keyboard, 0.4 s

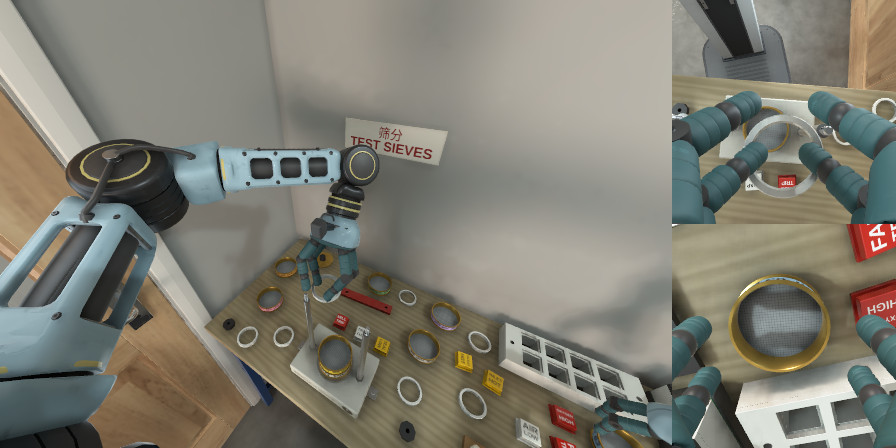R 572 589 80, 1 100 0, -70 0 72, 86, tips 19 -51 131, 19 51 131, -19 51 131, -19 -51 131. L -25 340 257, -26 83 -49, -89 -1 46, 27, tips 19 22 131, 19 -21 131, -19 -19 130, -19 18 130. Base. Camera 661, 0 61 79, 100 0 0

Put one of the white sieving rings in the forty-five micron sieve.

L> d11 f78 s21 k2 e3 j1 middle 0 -2 0 ring 0 3 -1
